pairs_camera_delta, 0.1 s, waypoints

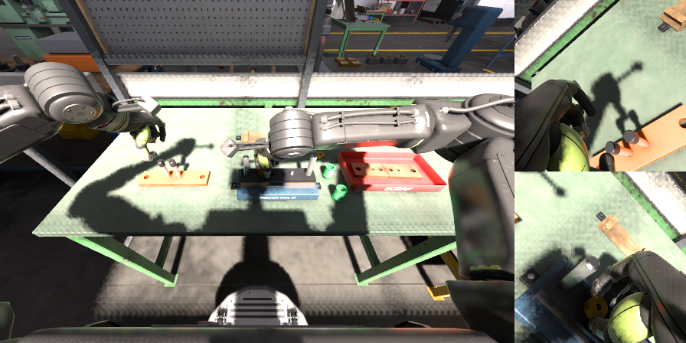R 17 -3 490, 0 67 74, -21 -73 65, 17, tips 9 30 123, 24 62 126, 4 63 126, -12 56 122, -28 57 109. L -267 -60 469, 0 67 74, 2 74 -67, 31, tips 16 -16 107, 16 -79 108, 6 -43 74, -10 -41 66, -22 -39 60. Base. Head 0 48. Camera 440, 0 -67 -74

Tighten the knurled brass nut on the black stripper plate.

R: position x=+1 y=+0 z=+0 rotation rx=-0.1 ry=-1.2 rz=-1.5 grip=-16 thumb thumb_x=+14 thumb_y=+41 thumb_z=-21 index index_x=-5 index_y=-26 index_z=-12 middle middle_x=+1 middle_y=-15 middle_z=-7 ring ring_x=+0 ring_y=+0 ring_z=+0 little little_x=+0 little_y=+1 little_z=+0 | L: position x=+1 y=+0 z=+0 grip=+1 thumb thumb_x=+0 thumb_y=+0 thumb_z=+0 index index_x=+0 index_y=-1 index_z=+0 middle middle_x=+0 middle_y=+1 middle_z=+0 ring ring_x=+0 ring_y=+0 ring_z=+0 little little_x=+0 little_y=+0 little_z=+0 | base forward=+0 left=+0 turn_left=+0.0 | head pan=-0.1 tilt=-0.1
